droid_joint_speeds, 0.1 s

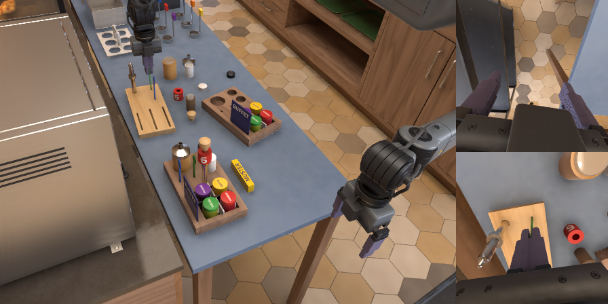R joints 65 48 -107 45 -52 11 5, 491 -543 106, 0 -1 -100, -100 3 0, 3. L joints -29 -5 10 129 4 -99 -15, 255 298 179, 0 0 -100, 0 -100 0, 94. Torso joints 627. Base. Camera 698 591 851, -30 -64 -71, -92 38 5

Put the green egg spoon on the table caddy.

[0.29, 0.40, 0.12, 0.69, -0.28, -0.28, 0.11, 1.00, 0.00, 0.00, 0.00, 0.00, 0.00, 0.00, 0.00, 0.00, 0.000, 0.000, 0.000, 0.00]
